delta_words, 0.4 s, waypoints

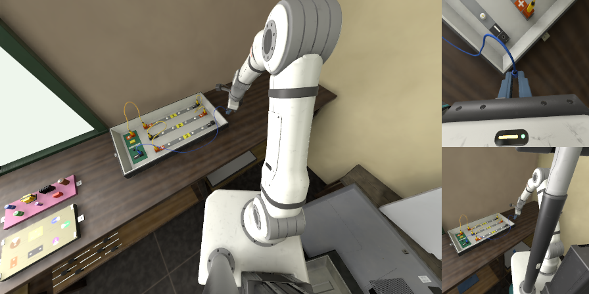R 41 579 598, -21 96 20, 12 -18 98, 11. Camera 686, 0 85 53, 100 0 0

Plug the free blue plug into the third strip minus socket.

R left 66 down 22 near 2 tipnear 3 cw 7 tipleft 21 close 11
